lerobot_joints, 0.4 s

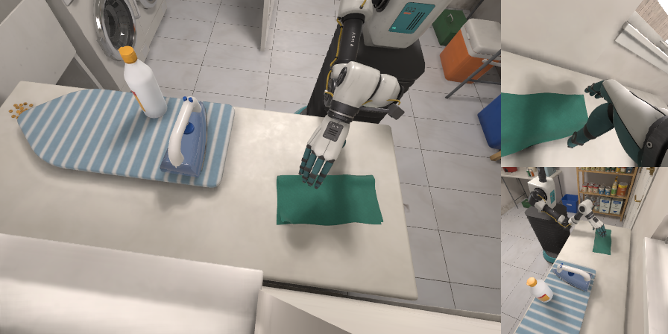R joints 57 0 96 -12 -101 20, 643 -260 144, 14 7 -99, 90 -42 10, 96, tips 15 -12 123, 21 105 124, 4 107 125, -12 107 122, -28 104 102. Torso joints 210. Camera 943 -436 709, -44 -3 -90, -13 99 3
{"j1.pos": 57.4, "j2.pos": -0.1, "j3.pos": 96.0, "j4.pos": -11.7, "j5.pos": -101.4, "j6.pos": 20.0, "grip.pos": 100, "thumb_x.pos": 14.7, "thumb_y.pos": -12.1, "thumb_z.pos": 123.0, "index_x.pos": 20.9, "index_y.pos": 105.4, "index_z.pos": 124.3, "middle_x.pos": 3.9, "middle_y.pos": 106.6, "middle_z.pos": 124.9, "ring_x.pos": -12.4, "ring_y.pos": 106.7, "ring_z.pos": 121.8, "little_x.pos": -27.8, "little_y.pos": 104.2, "little_z.pos": 102.3, "t1.pos": 209.8}

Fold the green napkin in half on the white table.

{"done": true}
